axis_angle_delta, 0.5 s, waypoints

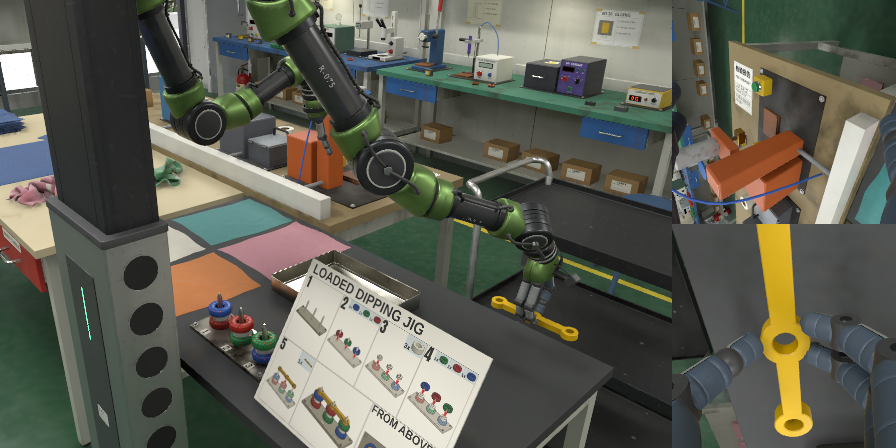R 584 -489 108, 0 0 -100, -100 1 0, 24, tips 0 -22 144, 12 19 146, -12 20 146. L 656 200 358, 74 0 -67, -67 0 -74, 126, tips 0 75 145, 12 -74 147, -12 -74 147. Base. Camera -507 -1023 814, 63 67 -41, 73 -68 2

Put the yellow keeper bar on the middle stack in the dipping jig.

right position: -7.8 8.4 2.3; rotation: -0.01 0.03 1.00 36.3; gripper: 0.9; thumb: 0.0 1.4 -0.5; index: 0.0 -1.1 -0.4; middle: 0.0 -1.2 -0.4
left position: 0.0 0.0 0.0; rotation: -0.45 -0.89 -0.02 0.1
base: 0.0 0.0 0.0
